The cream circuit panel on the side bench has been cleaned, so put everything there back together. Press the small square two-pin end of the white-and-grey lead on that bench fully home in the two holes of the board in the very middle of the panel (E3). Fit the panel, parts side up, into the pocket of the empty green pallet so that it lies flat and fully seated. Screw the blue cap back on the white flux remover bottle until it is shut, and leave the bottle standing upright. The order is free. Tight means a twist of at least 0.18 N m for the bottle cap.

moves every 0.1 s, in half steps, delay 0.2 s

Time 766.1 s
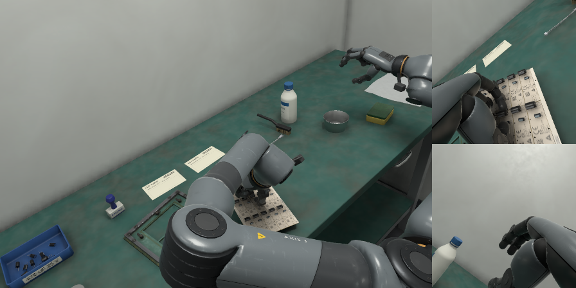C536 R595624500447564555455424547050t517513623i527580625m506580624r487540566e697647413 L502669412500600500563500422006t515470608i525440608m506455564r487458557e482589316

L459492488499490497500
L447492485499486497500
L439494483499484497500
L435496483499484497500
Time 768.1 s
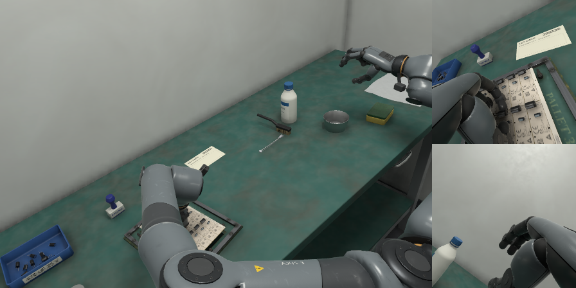C536 R594624500447564555455423547050t517513623i527580625m506580624r487540566e697647413 L447672397508600500591492460006t516470608i525440608m506455564r486457557e481594302

hold
L501504498
L502510496502502501500
L502514496
L501512498500500500500
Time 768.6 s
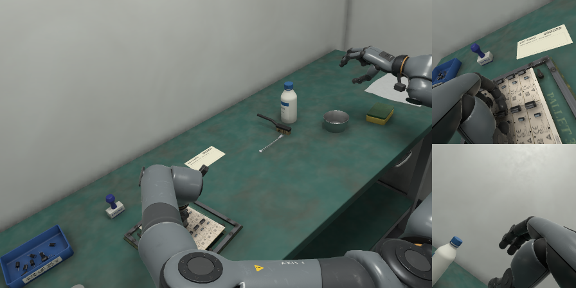C536 R595624500447564555455423547050t517513623i527580625m506580624r487540566e697647413 L447673397508600500591493460006t516470608i525440608m506455564r486457557e481594302

L500506500
hold
L500500500
Lt506484491
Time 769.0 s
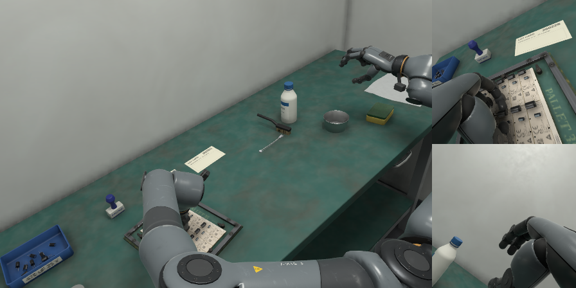C536 R594624500447564555455424547050t517513623i527580625m506580624r487540566e697647413 L448675396508600501591493460006t516470608i525440608m506455564r486457557e481595302

hold
L500502500
L500506500
hold
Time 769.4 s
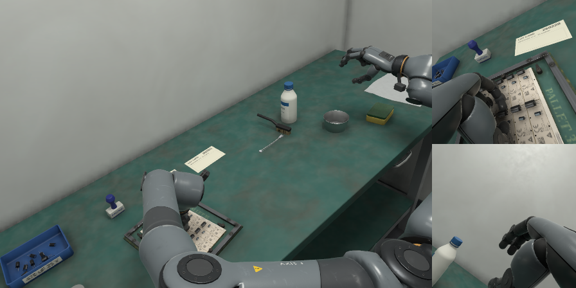C536 R594624500447564555455423547050t517513623i527580625m506580624r487540566e697647413 L447675396508600501591493460006t517471608i525440608m506455564r486457557e480595303

L500502500
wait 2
L498500499500504500500
L498500499499508502500
hold
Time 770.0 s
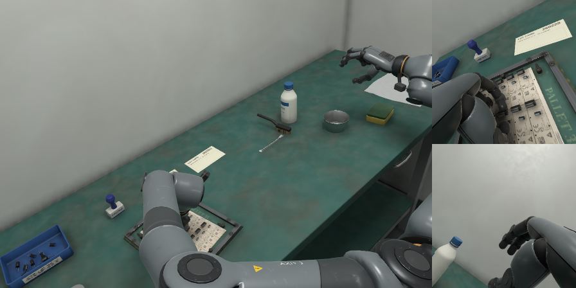C536 R595624500447564555456423547050t517513623i527580625m506580624r487540566e697647413 L447676396508600501591493459006t517471608i525440608m506455564r486457557e480595302

L500500500500502500500
hold
hold
L500498500500504500500
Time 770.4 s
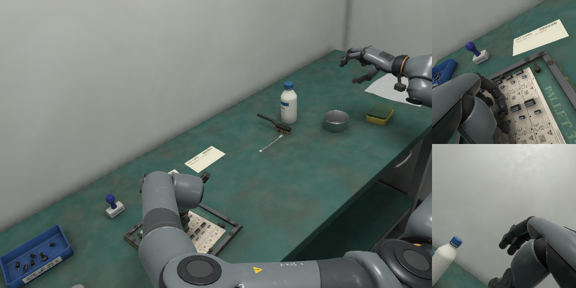C536 R595624500447564555456423547050t517513623i527580625m506580624r487540566e697647413 L447676396507600500590493456006t517471608i525440608m506455564r486457557e480595302

L500498500500506500500
L498498499500504500500
hold
hold
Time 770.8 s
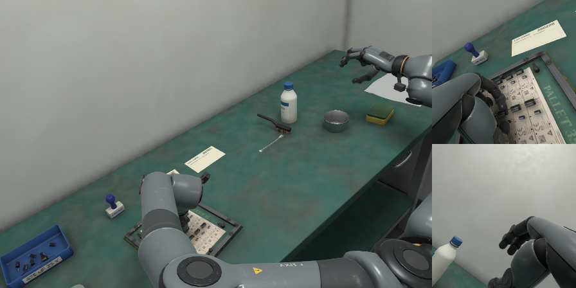C536 R594624500447564555455424547050t517513623i527580625m506580624r487540566e697647413 L447676396508600500588493454006t517471608i525440608m506455564r486457557e481595302

L502498501
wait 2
L501500498501500498500
L501502498
hold
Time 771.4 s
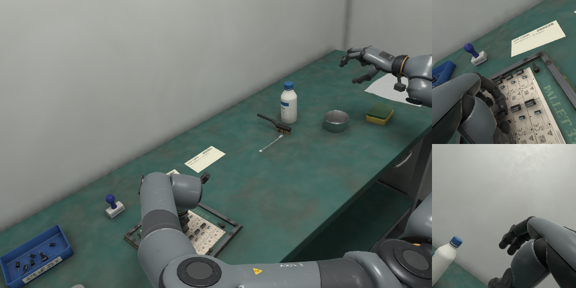C536 R594624500447564555455424547050t517513623i527580625m506580624r487540566e697647413 L447676396508600500588493454006t517471608i525440608m506455564r486457557e481595301

hold
Li499513493
hold
hold
L502500501501498498500
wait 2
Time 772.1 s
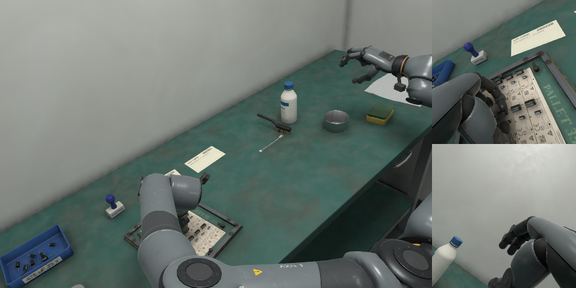C536 R594624500447564555455423547050t517513623i527580625m506580624r487540566e697647413 L447676396508600500588493454006t517471608i525440608m506455564r486457557e480595301

hold
L498500499
L498500499502500501500
hold
L500500500
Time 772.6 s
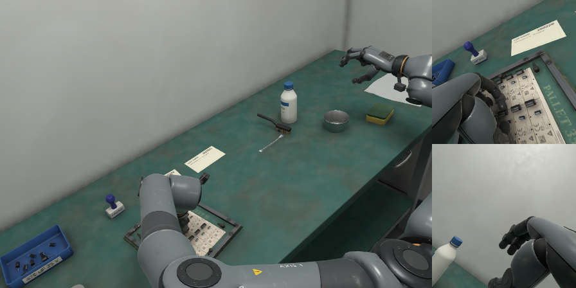C536 R595624500447564555455423547050t517513623i527580625m506580624r487540566e697647413 L447676396509600501589493454006t517471608i525440609m506455564r486457557e481595301

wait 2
Lt502491496i499507497
Lt501500500i500501500
Lt500501500i500499500
L500502500t500502500i500498500
Lt500503500i500498500
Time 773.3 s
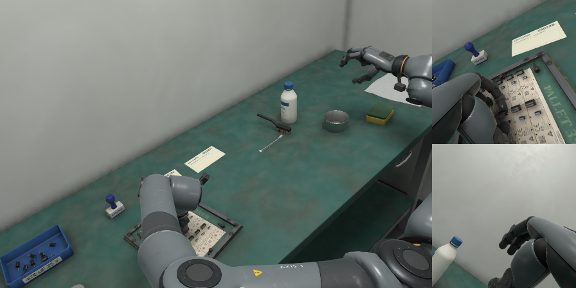C536 R595624500447564555455423547050t517513623i527580625m506580624r487540566e697647413 L447676396508600502589493454008t517472608i525439609m506455564r486457557e481595301

Lt500503500i500497500
Lt500503500i500496500
Lt500501500
Li500496501
Le497514492
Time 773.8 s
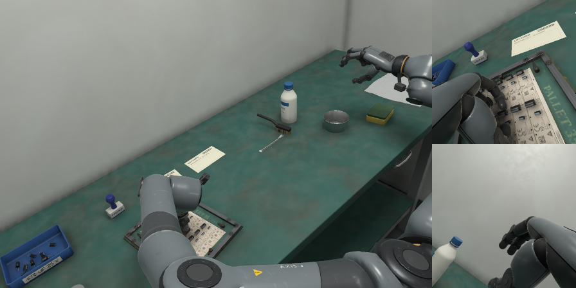C536 R595624500447564555456423547050t517513623i527580625m506580624r487540566e697647413 L447676396508600502589493454013t517475608i526436608m506455564r486457557e480595301

Le495524493
Le495526493
Le496524491
Li500499501e496526491
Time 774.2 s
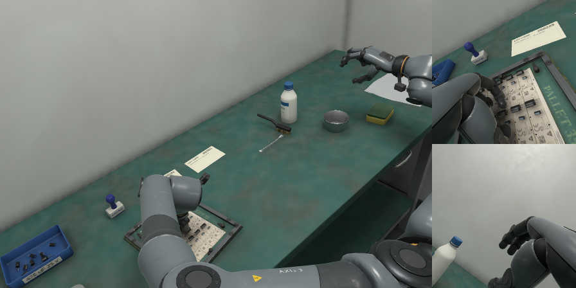C536 R595624500447564555456423547050t517513623i527580625m506580624r487540566e697647413 L447676396508600502589493454014t517475608i526434608m506455564r486457557e480599300

L498492499e497522487
L499470497i500500501e500510491
L504452504m500501503r500501502
L520442519t500499500m500500506r500501505
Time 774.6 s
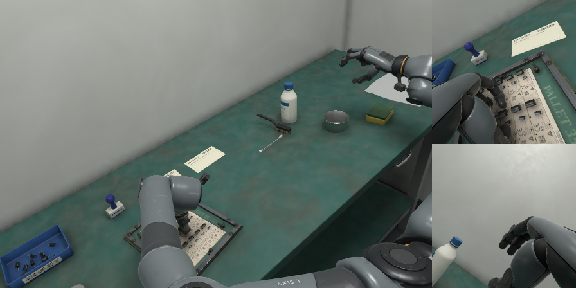C536 R594624500447564555455424547050t517513623i527580625m506580624r487540566e697647413 L447674396509600502589493455014t517475608i526433609m506455564r486457557e479603297

L537446538499502502500m500500506r500501505
L554466558m500500506r500501505
L566482573501500503500m500500505r500501505
L572490579501500503500m500501504r500501504
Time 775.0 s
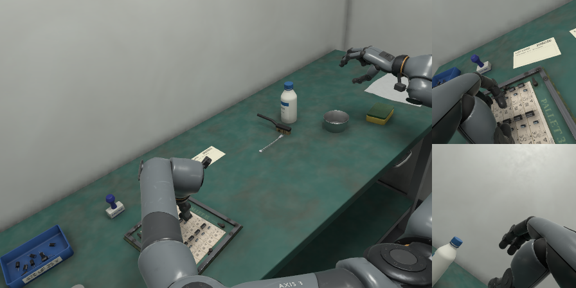C536 R595624500447564555456423546050t517513623i527580625m506580624r487540566e697647413 L453663402508600502588494454013t517474608i526434609m506456570r487458561e479602303

L575490578501500503500r500501503
L573490577501500503500
L573490577501502503500m500500501
L575490578501502503500e515494586
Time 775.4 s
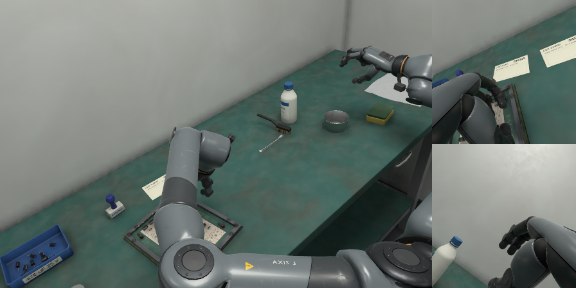C536 R595624500447564555456424547050t517513623i527580625m506580624r487540566e697647413 L471661422506600502589496454012t517474608i526434609m506457574r487460566e478602320

L573490577e522494589
L573490577501500503500e528498588
L573490577501502503500e535496587
L573490577501502503500
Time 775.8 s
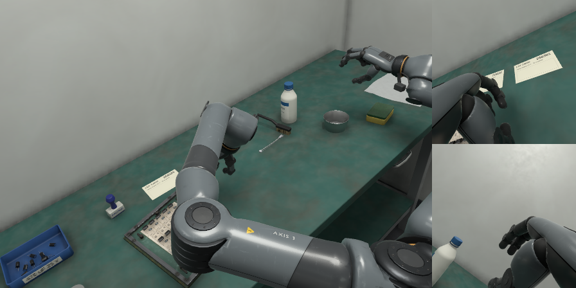C536 R595624500447564555455424547050t517513623i527580625m506580624r487540566e697647413 L485659437505600502588497453012t517474608i526434609m506456575r487460566e482602340

L573490577
L575490578503500504500
L573490577
L575490578501502503500
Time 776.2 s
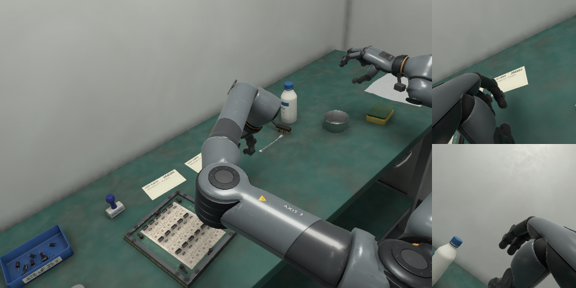C536 R594624500447564555455424547050t517513623i527580625m506580624r487540566e697647413 L501657454503600502588499453012t517474608i526434609m506456575r487460566e493601358

L573492577501502503500
L573490577503502504500
L571492578
L570498575
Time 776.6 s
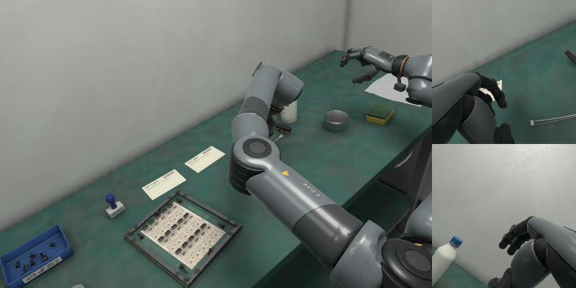C536 R595624500447564555455424547050t517513623i527580625m506580624r487540566e697647413 L519654474500600503588501452012t517474608i526434609m506456575r487460566e512602375

L563510567503502504500
L544532546504502506500
L524546528
L507542513503500504500
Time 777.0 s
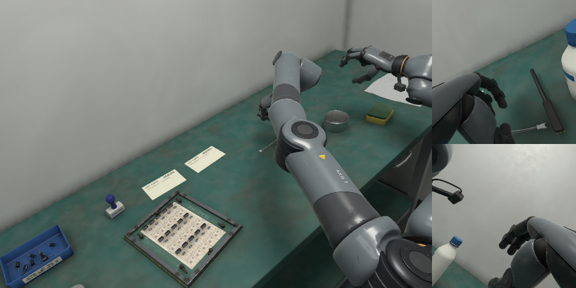C536 R595624500447564555456424547050t517513623i527580625m506580624r487540566e697647413 L533657487498600503587504451012t517474608i526434609m506456575r487460566e537607385

L500530504
hold
L500502500502502501500
hold
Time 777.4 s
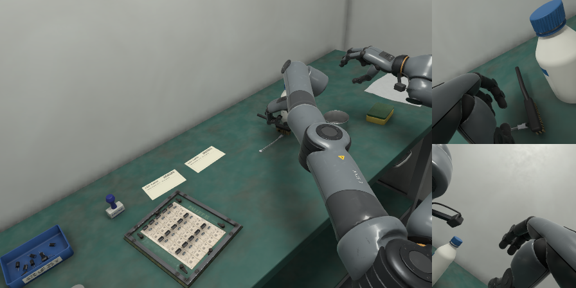C536 R594624500447564555455424547050t517513623i527580625m506580624r487540566e697647413 L534664489496600504587505451012t517474608i526434609m506456575r487460566e542611386

hold
hold
L500500500
hold
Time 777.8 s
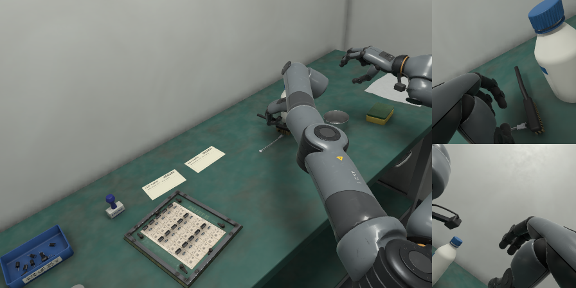C536 R594624500447564555455423547050t517513623i527580625m506580624r487540566e697647413 L534664489496600505587506451012t517474608i526434609m506456575r487460566e541610386

L500502500t500499499i500501499e496510500
L498518499
L496536498500498500500t500499500i500501500
L498544499
L498544499500498500500
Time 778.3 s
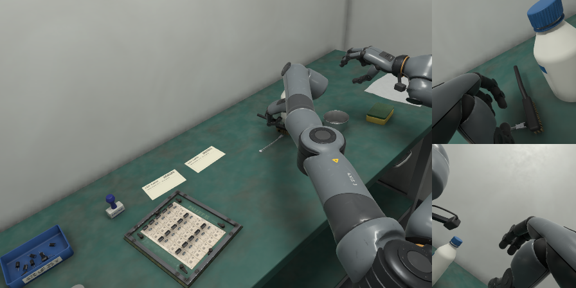C536 R595624500447564555456423547050t517513623i527580625m506580624r487540566e697647413 L534667489496600505587506451011t517473607i526435609m506456575r487460566e540613386

L500536500
L500526500
L500518500
L500512500
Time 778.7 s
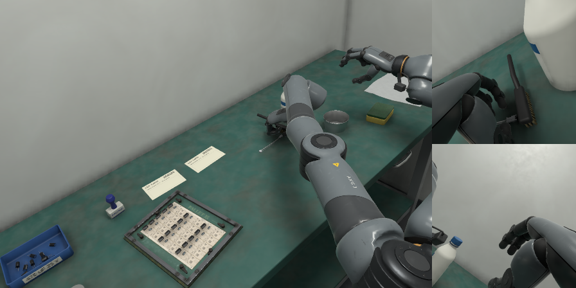C536 R595624500447564555455424547050t517513623i527580625m506580624r487540566e697647413 L534676489496600504587506452011t517473608i526435609m506456575r487460566e542617386

L500506500
hold
hold
Lt500498500i499503500
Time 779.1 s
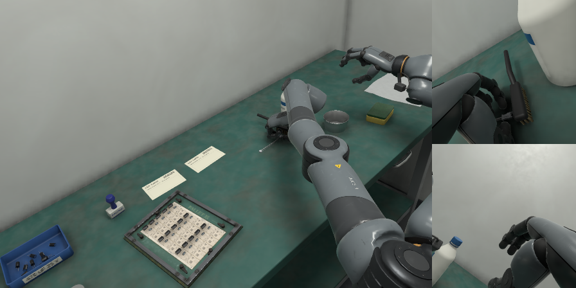C536 R595624500447564555456423546050t517513623i527580625m506580624r487540566e697647413 L534677489496600505587506452010t517473607i526435609m506456575r487460566e543618386

Lt500496500i499505500
L498502499i499505500
Lt500497500i499505499
Lt500498500i499505499
Lt500498500i499505500
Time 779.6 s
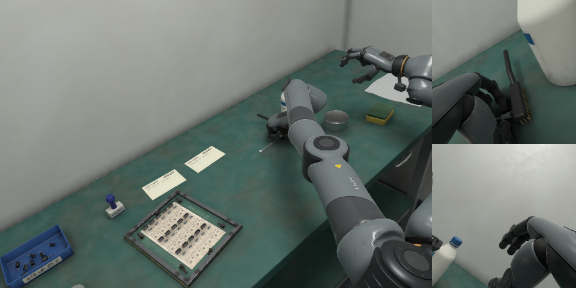C536 R595624500447564555456423547050t517513623i527580625m506580624r487540566e697647413 L534677489496600505587506451005t517469607i525440609m506456575r487460566e542618386

Lt500498500i499505500
Lt500497500i499505500
Lt500496501i500504500
Lt500500501i500500499
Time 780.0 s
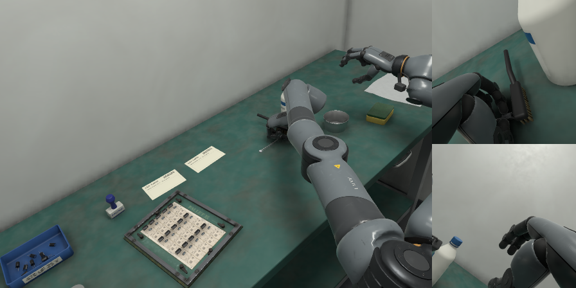C536 R595624500447564555456423547050t517513623i527580625m506580624r487540566e697647413 L534677489496600505587506452000t517467607i525446609m506456575r487460566e542618386

Lt501498499i500503498m500500499r500500499
Lt501496498i500505497m500500497r500500497
L500500500
L500484500m500500497r500500497
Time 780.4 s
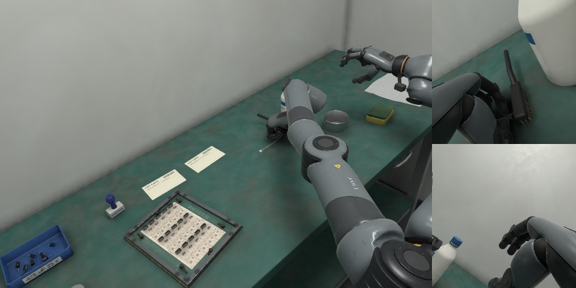C536 R595624500447564555456423547050t517513623i527580625m506580624r487540566e697647413 L534677489496600505587506452000t517467607i524447609m506456574r487460565e542618386

L498464499t501494498i500506497m500500497r500500497
L490446488504500497500t501493498m500500497
L479436474507500495500t501493497i500507496m500500497r500500497
L464430455510498489500t501492497m500500497
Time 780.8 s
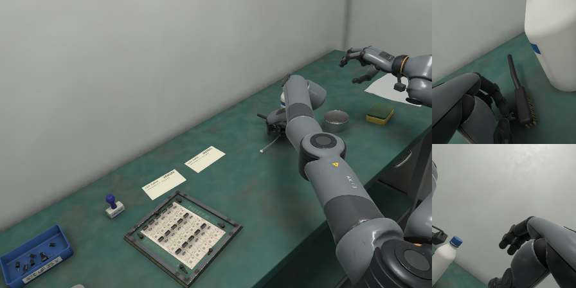C536 R595624500447564555456423547050t517513623i527580625m506580624r487540566e697647413 L533670488497600506587506452000t517466608i524448609m506456570r487460562e536614386

L455426442513498487500t501491496i499508495m500500497r500499498
L448428434517500484500e373478432
L445434430519500480500m500500497r500499498
L441450426521498477500
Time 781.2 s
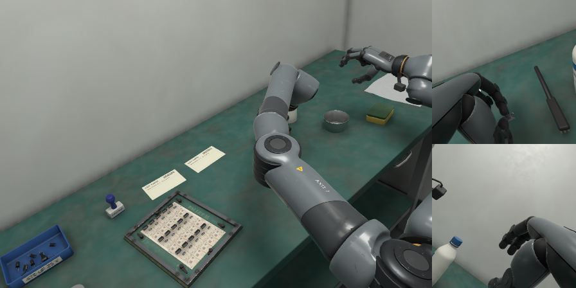C536 R594624500447564555455423546050t517513623i527580625m506580624r487540566e697647413 L524655477506598516588503453000t517466608i524447609m506456566r487459559e509607374

L438464422523498476500
L437472420524498474500m500499499r500499499
L437476420524498474500
L437480420524498474500
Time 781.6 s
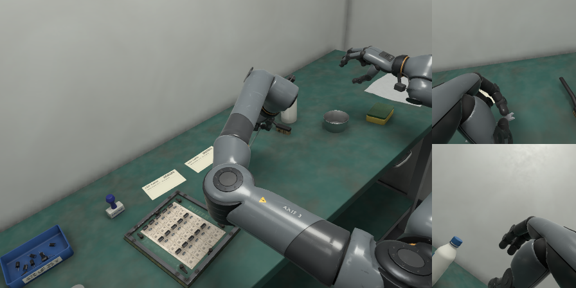C536 R594624500447564555455423546050t517513623i527580625m506580624r487540566e697647413 L510645459524590536589494454000t517466608i524447609m506456564r487458557e487608351

L437482420525498472500
L437484420527498473500
L436488419526498475500
L435492416526500475500
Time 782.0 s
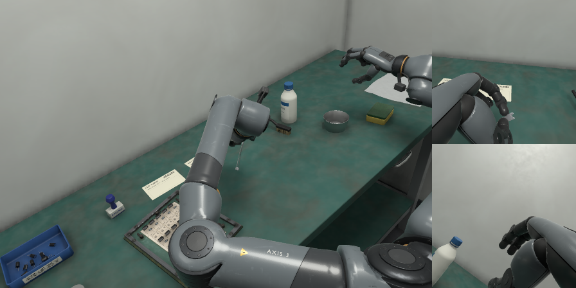C536 R595624500447564555456423547050t517513623i527580625m506580624r487540566e697647413 L499641444538577551588487454000t517466608i524447609m506455564r486458557e477613323

L433494415524500474500
L435496416524500474500
L436498417526500475500
L443498427523500476500
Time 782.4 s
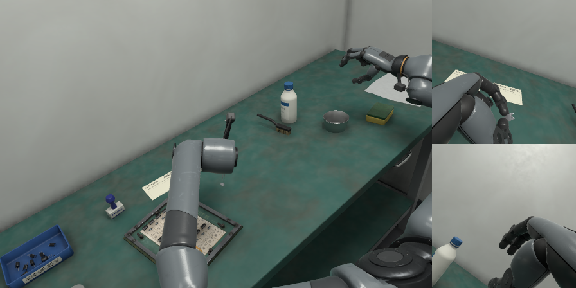C536 R594624500447564555455423546050t517513623i527580625m506580624r487540566e697647413 L485639426550558564585480452000t516466608i524447609m506455564r486458557e479613294

L449498437521500479500
L453500443520498483500
L456502449517498484500e527502451
L460502455514500485500e521516459
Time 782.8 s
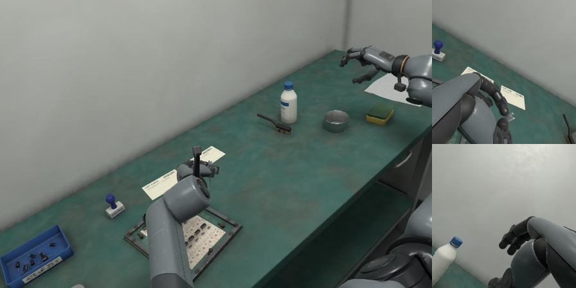C536 R595624500447564555455423546050t517513623i527580625m506580624r487540566e697647413 L472638410557537573582474449000t516466608i524448609m506455564r486458557e486611277

L460502455516500486500e517544466
L453504445520498483500e521582459
L445506432521498479500e526608462
L450516439521498481500e529612474
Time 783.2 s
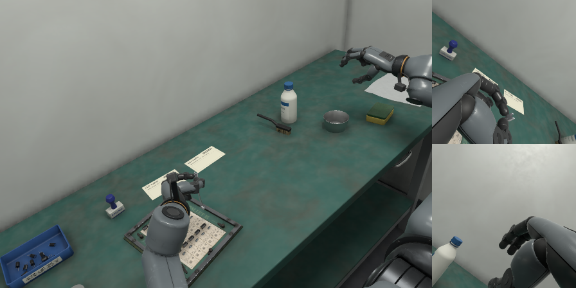C536 R595624500447564555456424547050t517513623i527580625m506580624r487540566e697647413 L463638398560521578579471447000t516466608i524448609m506455564r486458557e491620268

L468532462517498484500e526598488
L486536484513500488500
L496530496508500493500
L500518500504500496500
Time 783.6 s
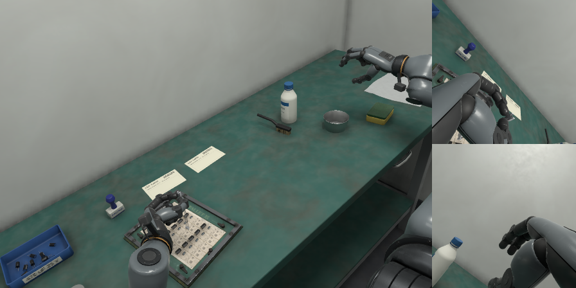C536 R594624500447564555455423546050t517513623i527580625m506580624r487540566e697647413 L457643391560506580577469444000t516466608i524448609m506455564r486458557e496640265

hold
hold
hold
hold
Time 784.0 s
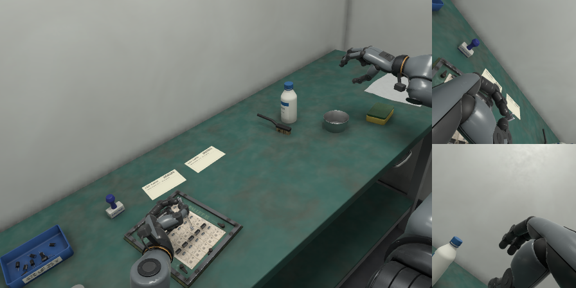C536 R595624500447564555455423546050t517513623i527580625m506580624r487540566e697647413 L457646391560503580576469444000t516466608i524448609m506455564r486458557e497643265

hold
L500500500
L497500501500502500500t503491495
L491502500500510500500
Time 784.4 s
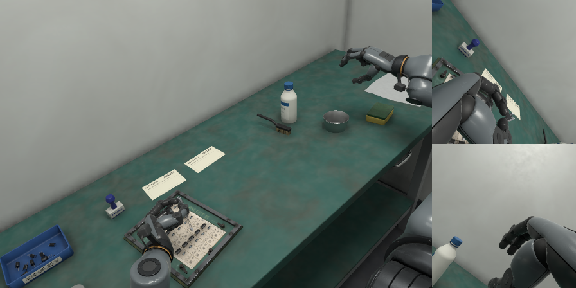C536 R595624500447564555455423547050t517513623i527580625m506580624r487540566e697647413 L457646391560504580576469444000t516466608i524448609m506455564r486458557e497643265

L487502498500514500500
L489508499500512500500e492518521
L494512499500508500500e498524517
L498514499e502520510
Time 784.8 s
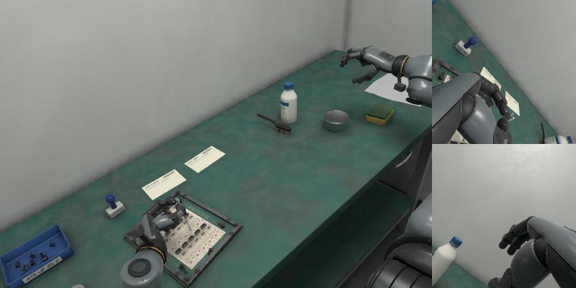C536 R594624500447564555455424547050t517513623i527580625m506580624r487540566e697647413 L455647391567503575572469438000t516466608i524448609m506455564r486458557e495645269

L500512500e504516506
hold
hold
hold
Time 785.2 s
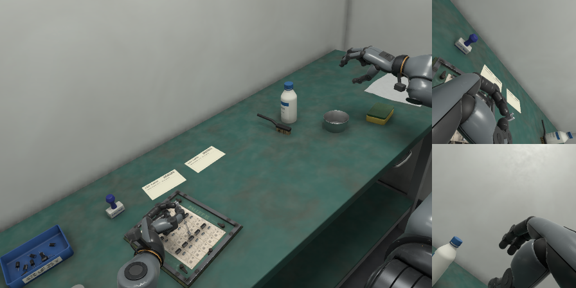C536 R594624500447564555455423546050t517513623i527580625m506580624r487540566e697647413 L455649391568503573570469436000t516466608i524448609m506455564r486458557e495649271

L500502500
L499506502
L499506502
L500504500
L500504500
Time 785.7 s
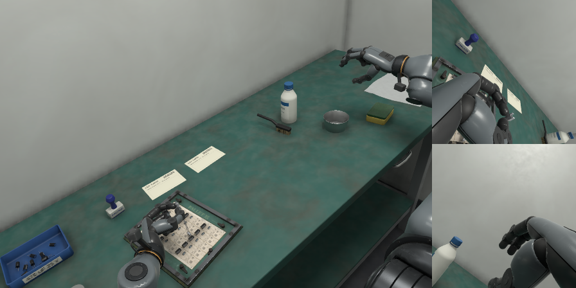C536 R595624500447564555455423547050t517513623i527580625m506580624r487540566e697647413 L455650391568503573571469436000t516466608i524448609m506455564r486458557e495649271

L500504500
hold
hold
L500500500
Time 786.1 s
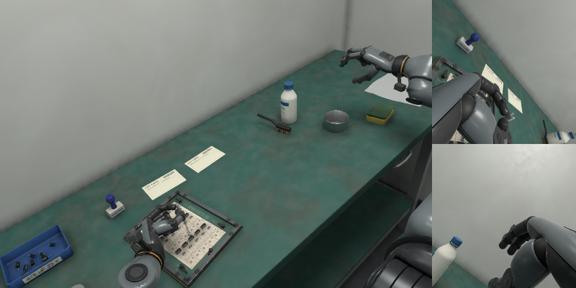C536 R595624500447564555455423547050t517513623i527580625m506580624r487540566e697647413 L455651391568503573571469436000t516466608i524448609m506455564r486458557e495650271

Ri500501500
Rt516508501i501511500m500504501r500500502
Rt541527494i503532494m500520502r500499515
Rt553550479i505545485m500543497r499525546
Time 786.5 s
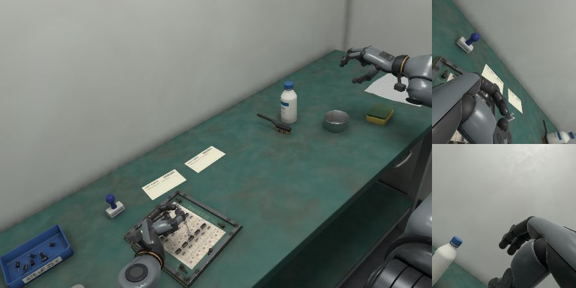C536 R595624500447564555455423547051t520514624i527582625m506581625r487540567e697647413 L455651391568503573571469436000t516466608i524448609m506455564r486458557e495650271

Rt539566462i505548474m500560482r494576547
Rt501568455i504532478m500547480r492597519
Rt484546468r492582485
Rt488518488i500504496m500510491r497531485
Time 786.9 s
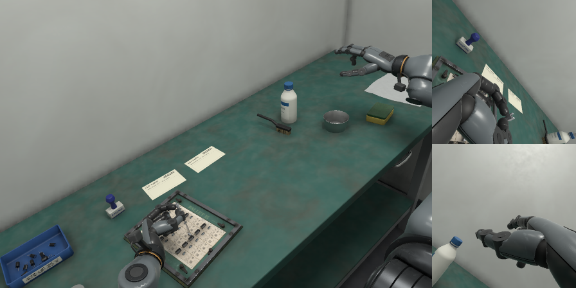C536 R594624500447564555456423547041t576581589i533636603m506640613r482604620e697647413 L455651391568503573571469436000t516466608i524448609m506455564r486458557e495650271

Rt496500502i499493507m500498501r499508494
Rt498486510i496464525m500463518r502477513
Rt488473512i493432529m500414507r506434512 Lt504491495
Rt476461508i492422518m500406472r508408480
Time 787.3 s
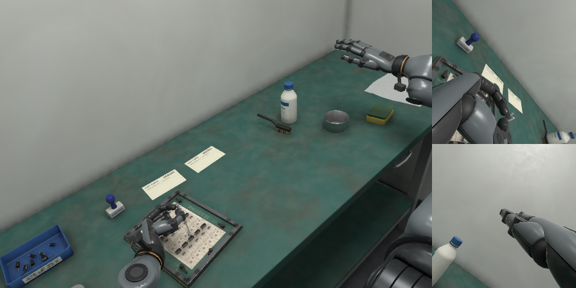C536 R595624500447564555455423546021t562597580i532631608m506639613r479634607e697647413 L455651391568503573571469436000t516466608i524448609m506455564r486458557e495650271

Rt468457498i494440502m500435452r506427455
Rt473468494m500477461r502466455
Rt484481496
Rt491493496i500502501m500499495r500499493
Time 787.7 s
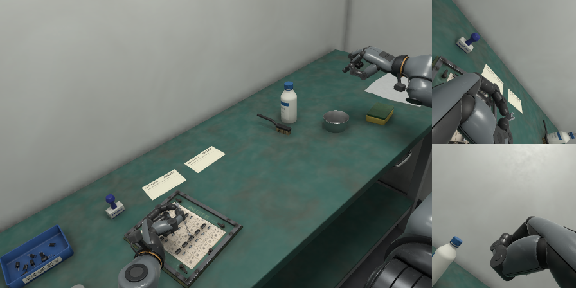C536 R595624500447564555455423546000t535552587i523545623m506545580r487541577e697647413 L455651391568503573571469436000t518466608i524447610m506455564r486458557e495650271

Rt492497494i501510504r500500495
Rt492496496
Rt493496494
Rt493495495i501513505
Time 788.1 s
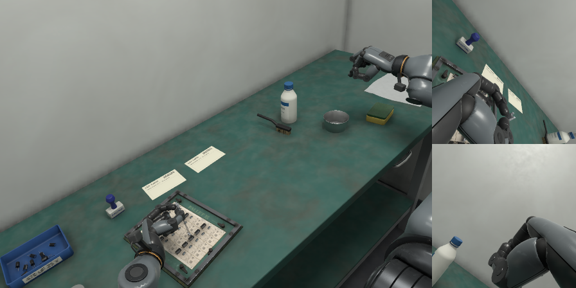C536 R595624500447564555455423547000t534547587i523537619m506544575r487540568e697647413 L455651391568503573571469436000t518466608i524447610m506455564r486458557e495650271

R491502491500496500500t494495494
R475504479500488500500t494494495i501515506
R456506462498480499500i501516506
R440508450498474499500t495494495
